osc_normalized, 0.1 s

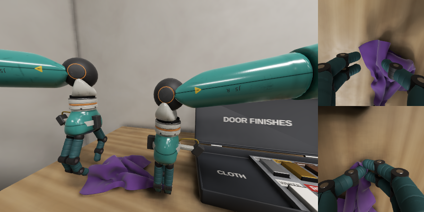R 438 34 25, 0 5 -100, -100 3 0, 0, tips 0 -16 143, 12 -5 144, -12 -4 144. L 438 238 74, 1 0 -100, 100 -9 1, 34, tips 0 26 145, 12 -25 146, -12 -25 146. Base. Camera 200 13 266, 98 14 -14, 14 -99 0

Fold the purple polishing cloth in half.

[0.000, 0.000, 0.000, 0.000, 0.000, 0.000, 1.00, 0.000, 0.000, 0.000, 0.000, 0.000, 0.000, 0.000, 0.000, 0.000, -0.018, -0.009, -0.041, 0.000, 0.000, 0.069, 0.45, 0.000, 0.000, 0.000, 0.000, 0.000, 0.000, 0.000, 0.000, 0.000, 0.000, 0.000, 0.000]
